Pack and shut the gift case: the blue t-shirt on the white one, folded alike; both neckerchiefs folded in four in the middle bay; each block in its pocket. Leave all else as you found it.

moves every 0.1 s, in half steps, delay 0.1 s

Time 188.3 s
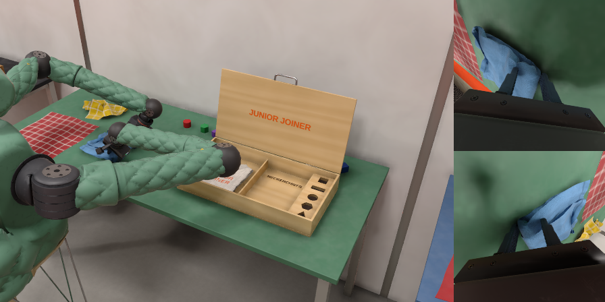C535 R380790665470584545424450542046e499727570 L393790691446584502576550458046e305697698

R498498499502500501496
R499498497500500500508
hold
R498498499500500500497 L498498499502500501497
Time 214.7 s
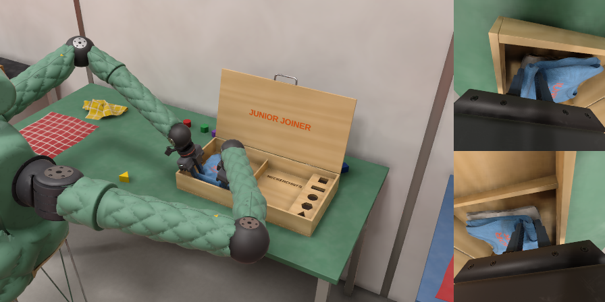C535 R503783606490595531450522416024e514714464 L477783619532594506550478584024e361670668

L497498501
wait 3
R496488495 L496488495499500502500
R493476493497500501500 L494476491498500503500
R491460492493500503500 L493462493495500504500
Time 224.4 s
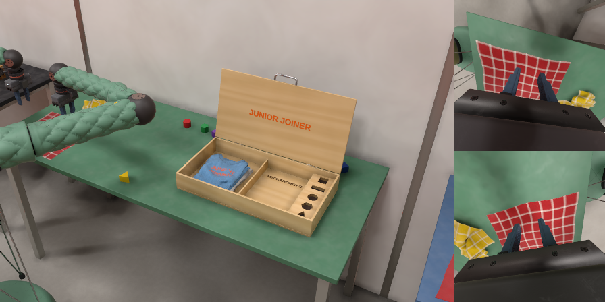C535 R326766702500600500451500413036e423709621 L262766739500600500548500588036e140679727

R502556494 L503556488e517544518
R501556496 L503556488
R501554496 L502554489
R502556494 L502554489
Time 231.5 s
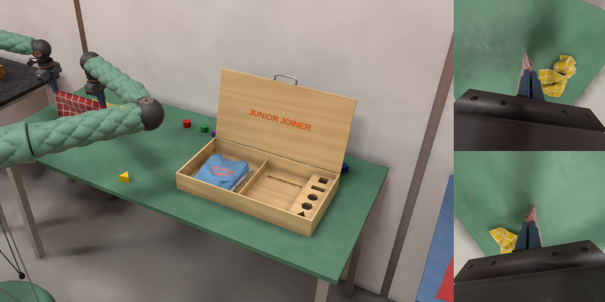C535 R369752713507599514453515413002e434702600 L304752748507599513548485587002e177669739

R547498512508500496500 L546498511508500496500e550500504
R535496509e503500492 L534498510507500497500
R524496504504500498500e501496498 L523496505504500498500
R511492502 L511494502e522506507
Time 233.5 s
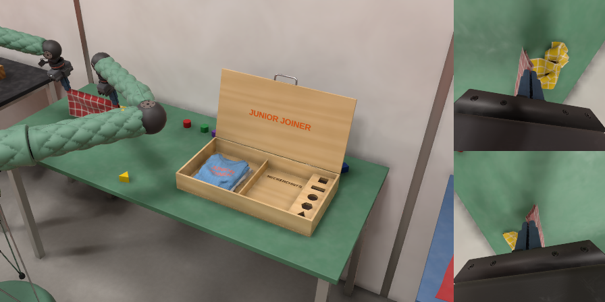C535 R377752716510598518453520414002e435701596 L313752751510598517547480586002e184668739

hold
hold
hold
R498504496504500498500 L498504496506500499500
R497512493508500496500 L496512492511500495500
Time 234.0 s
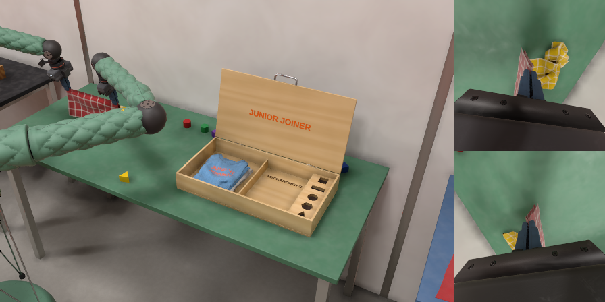C535 R377752716510598518453521414002e435701596 L313752751510598518547480586002e184668739

R494520487512500493500 L492520487512500493500
R490524479516500491500 L489524481514500493500
R484526473516500491500 L484526473516500491500
R483526467516500491500 L483524467516500491500e493512503
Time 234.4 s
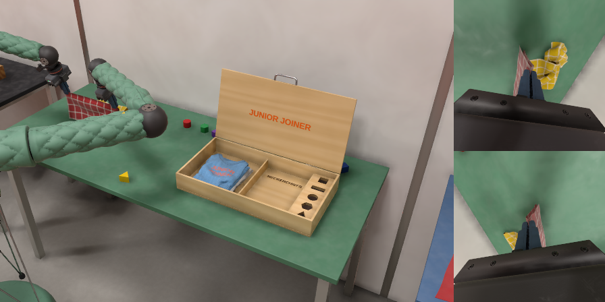C535 R375758712516595529455533417002e437705592 L311758747516595528546467583002e181670739

R481520463513500492500 L480520465514500493500e494506501
R480516461512500493500 L477514463512500493500
R477514458511500495500 L476512460511500495500
R476512460508502496500 L476512460508498496500
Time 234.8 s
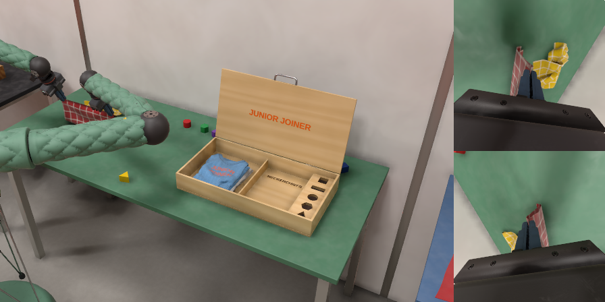C535 R371762705520591537457542420002e439708586 L307761740520591536544458580002e177671739

R478512461505502496500 L476514460507498497500
R479514460505500496500e503510488 L476516460507500497500e501512503
R479518460505500496500e504510486 L478518461e502512504
R479522460504500498500 L478520461504500498500e504518505
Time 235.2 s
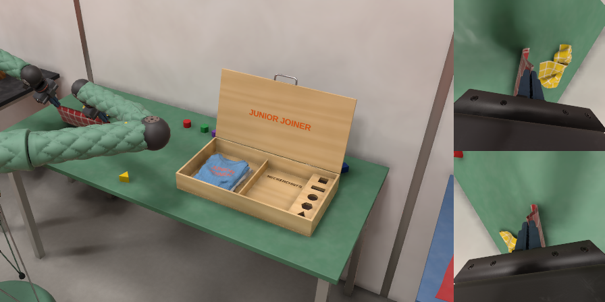C535 R367765697523588541458547422002e440710582 L302765732523588541542453578002e175673739

R479524462 L478524464e507516504
R480528465501500498500 L480528465503500499500e507520507
R482530466 L480530465e510522507
R482530466503500499500 L480530468
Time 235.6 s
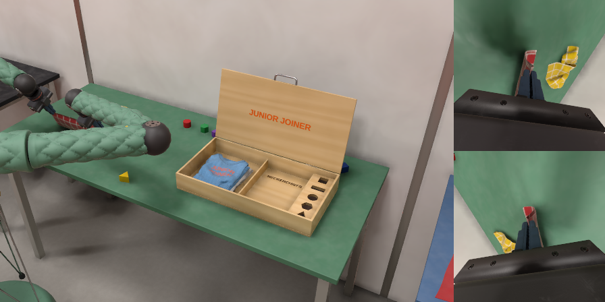C535 R362771689523587543458549423002e440713579 L298771724524587543542451577002e175676740

R482530466 L480530468503500499500
R483530467501500498500 L482530466
R483530467 L482532466
R482532466 L480532468
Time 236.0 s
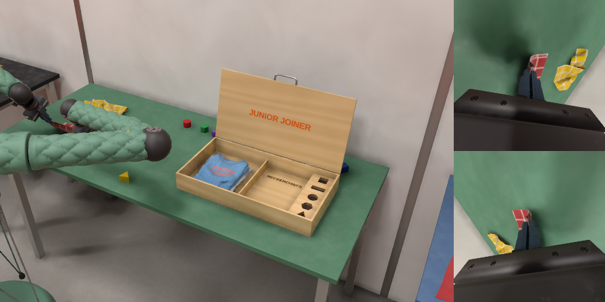C535 R358779682524587544459550424002e441718577 L294779717524587544542450576002e176681741

R480530465 L479530467
R480530465 L480530465
R481530463e499518494 L480530465e514522507
R482530466e499516494 L482528466e513522506
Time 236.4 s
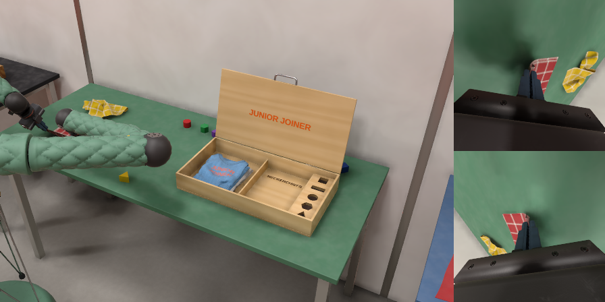C535 R354786674524587544459550424002e441722575 L290786710524587544542450576002e177687742

R482526469 L482526469e513522506
R485524471 L484524473e511524505
R490516479 L489516481e509518504
R493510486 L491512484e508516503
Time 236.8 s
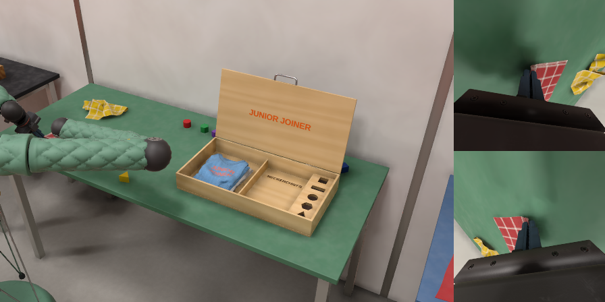C535 R352792669524587544459550424002e440726574 L287791704524587544542450576002e179691743

R496504492 L494504491e506506502
hold
hold
hold
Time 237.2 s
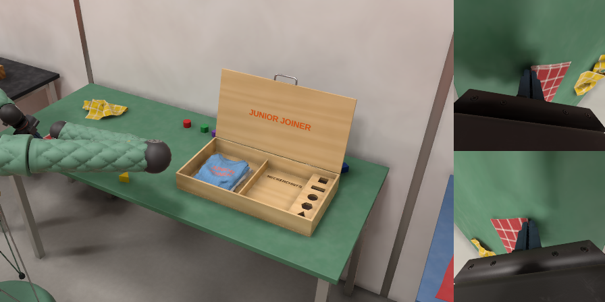C535 R351793668524587544459550424002e440726574 L287792703524587544542450576002e180692743

R499494497501500498520 L498496499500500500520
L498494499
R498494499500500500500
hold
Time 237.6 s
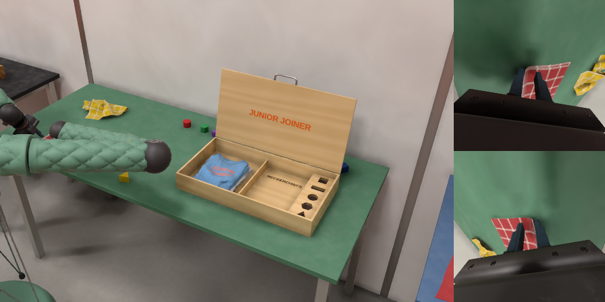C535 R351792668524587544459550424022e440726574 L287792703524587544542450576022e179691743

R500498500
hold
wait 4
R497498498 L498498499
hold
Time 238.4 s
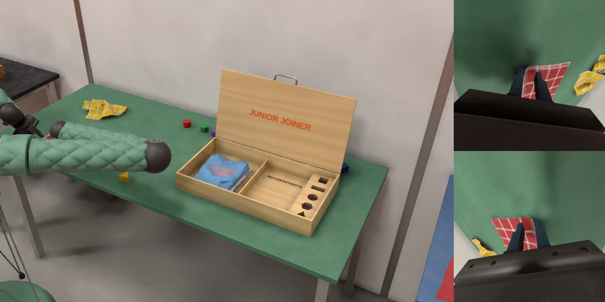C535 R351792668524587544459550424022e440726574 L287792703524587544542450576022e179691743

hold
L498498499
hold
R498496499 L497496498
R496490495496500502500 L494492491496500502500
R492482487489500505500 L491484484489500505500
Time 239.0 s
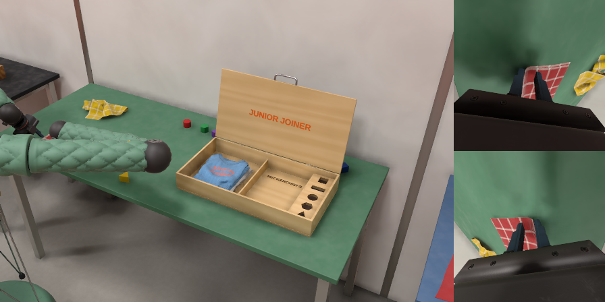C535 R351792668523587543458549423022e440726574 L286792703523587543542452577022e179691743

R489470483483500511500 L491472482484500509500
R488464482481502511500 L489466483481500511500
R492466487482508512500 L496464488480506513500
R493470493490514512500 L499468494482514512500
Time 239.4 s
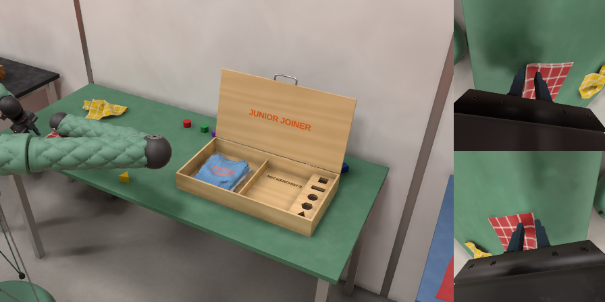C535 R349785665517594531453535419022e441721575 L284785699517594530547466581022e176685741

R494476498498522511500 L507472504488520511500e494466494
R492478502501528510500 L511476512491524511500e502468494
R488482504502530508500 L517476518491526511500e506472494
R486482507502528508500 L521476523491528511500e507478497
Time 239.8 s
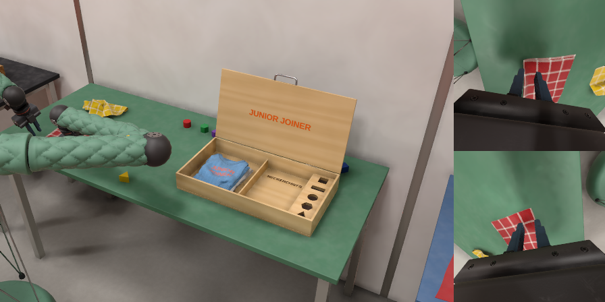C535 R347781665515595527436530429022e440721577 L287780702513597519563477574022e175677740

R483480508502528508500 L525476528491528511500e513480499
R479480510503530509500 L528474530491526511500e519482500
R479482510503528509500 L528476530492526509500e523488501
R479482510503528509500 L530478532492526509500e527490503
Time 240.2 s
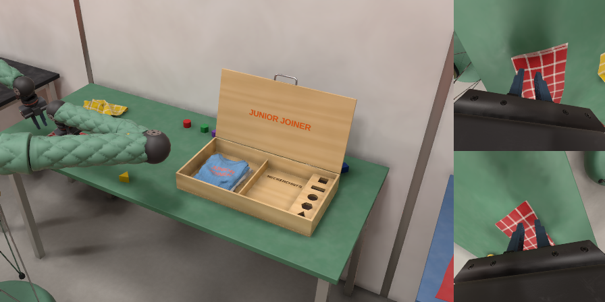C535 R343777667514596525421527445022e439722583 L293776709509599510578487561022e177673739

R478484512503530509500 L530482532491526511500e533494505
R475488512502530508500 L529484529491526511500e534498506
R478492512503528507500 L527488525492526509500
R476494511504528508500 L526490519492528509500
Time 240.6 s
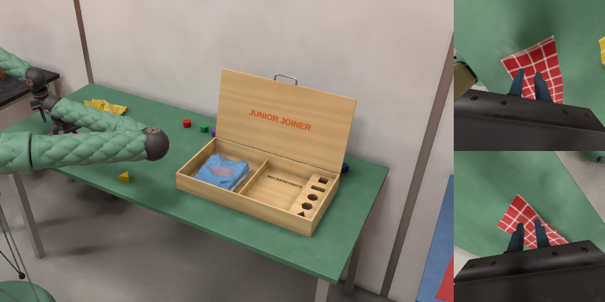C535 R339775670514596524409522464022e437724590 L299773715502600502589497546022e183671740

R479496510504528508500e491510525 L523494515491528506500
R482496509503526507500 L525496509492530502500
R482496509503526507500 L526498505493530500500
R481498511503526507500 L527498503493528500500
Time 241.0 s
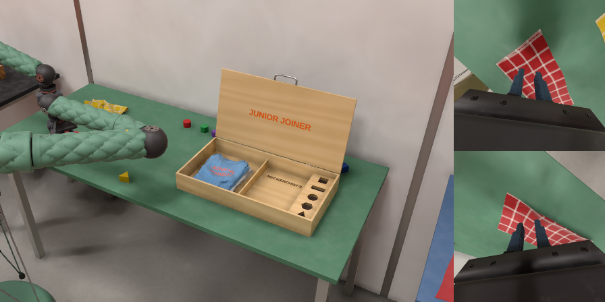C535 R335775673514596524403518484022e434726595 L304772718499600495597502525022e188673741

R481498511503526507500 L531498501493528500500e536512507
R481498511503526507500 L533500498493530500500
R482498512503526507500 L537500495493530500500
R480498516503524507500 L538500494491530499500
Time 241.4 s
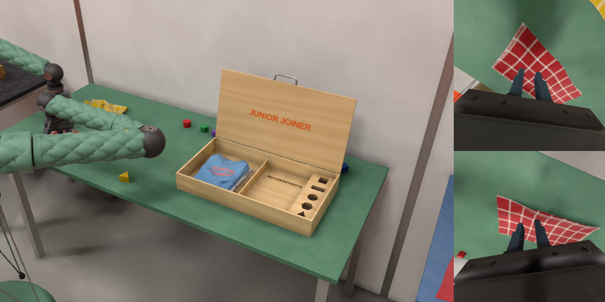C535 R330775676513597522401512506022e432729601 L313773718497599489600503500022e195675742

R479498517503524507500 L539500492491528499500
R477498516503526507500 L539500492493528500500e556522506
R478500514503526507500 L541502489493530500500e560516504
R478500514503526507500 L544504488493530500500
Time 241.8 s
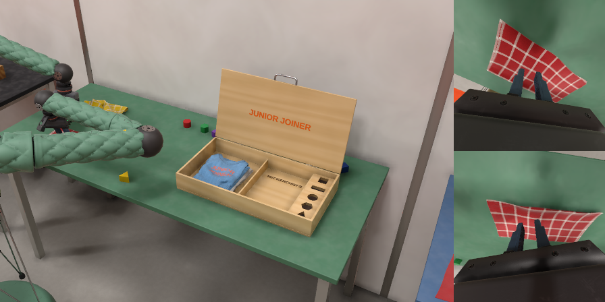C535 R326776680513597522403507525022e428732607 L322774716494598484598502478022e205678743

R477500516503526507500 L545504487493528500500
R478498519503524507500e483514525 L545504487493528500500
R477500516503522507500e486512522 L540506486493526500500
R481500514502520504500 L536506485493522500500
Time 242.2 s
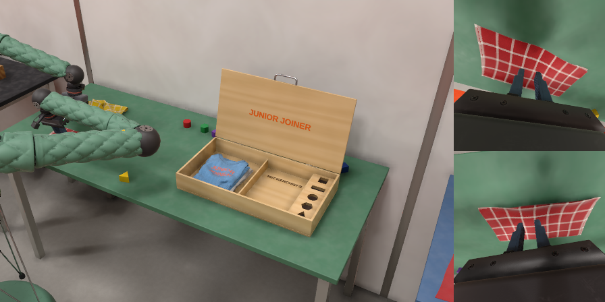C535 R322776683512597521408502540022e424735613 L330775714490598480592501461022e217682744

R486500510502516504500 L525504488496516499500
R488498507502510504500 L518502491497512501500
L508498496498506499500
R496498499500502500500
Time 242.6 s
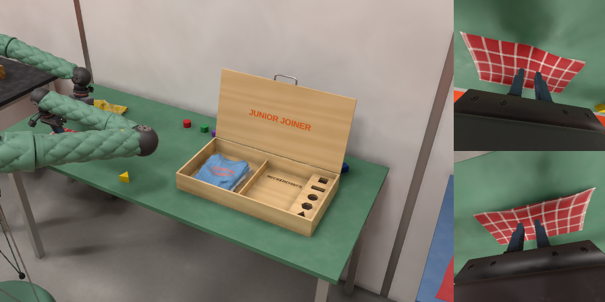C535 R320776685511597521412500548022e423737615 L335776713488597479588500452022e222685744

R498498499
hold
hold
hold
R498506499500498500516 L499506502500500500516
